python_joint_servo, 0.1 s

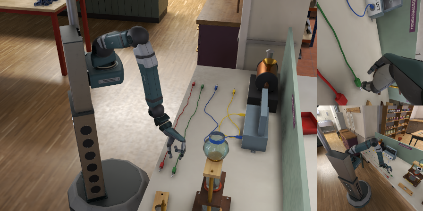R joints 67 59 108 -36 -49, 274 -538 843, -28 -49 -83, 87 -50 0, 16, tips 16 25 124, 15 68 126, 6 44 74. Torso joints 732. Base. Camera -164 -1755 1970, 24 80 -54, 95 -30 -2
arm.servo_j([1.167, 1.022, 1.893, -0.625, -0.848])
arm.gripper.move(0.016)
arm.move_thumb(0.016, 0.025, 0.124)
arm.move_index(0.015, 0.068, 0.126)
arm.move_middle(0.006, 0.044, 0.074)
torso.move(0.732)
base.move(0.000, 0.000, 0.000)

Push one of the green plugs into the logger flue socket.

arm.servo_j([1.166, 1.022, 1.891, -0.624, -0.848])
arm.move_index(0.015, 0.069, 0.125)
base.move(0.000, 0.000, -0.002)
